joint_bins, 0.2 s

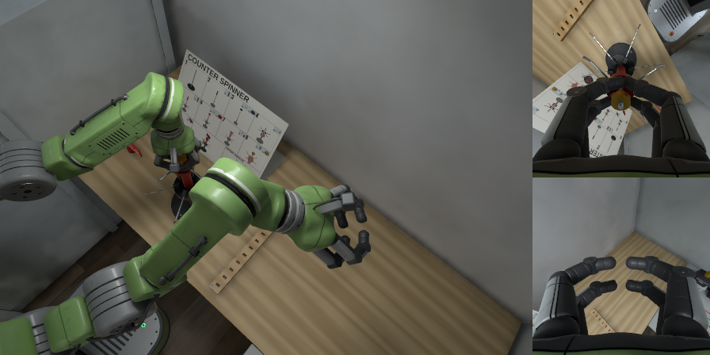R joints 30 14 86 47 121 115 -114, 549 -568 1400, 47 -67 -58, -82 -57 0, 11, tips 19 -14 130, 18 14 130, -18 14 131, -18 -14 131. L joints -36 53 19 47 104 165 92, 563 -151 1157, 0 0 -100, -66 75 0, 0, tips 18 9 142, 18 -3 139, -18 -20 146, -18 20 146. Torso joints 830. Base. Camera 306 -495 1938, 40 17 -90, 54 -84 8

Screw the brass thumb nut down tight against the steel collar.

128 128 128 128 128 128 128 23 128 128 128 128 128 128 128 128 128 128 128 128 129 112 160 110 137 118 48 42 128 138 133 128 111 135 128 111 137 128 145 137 128 128 128 128
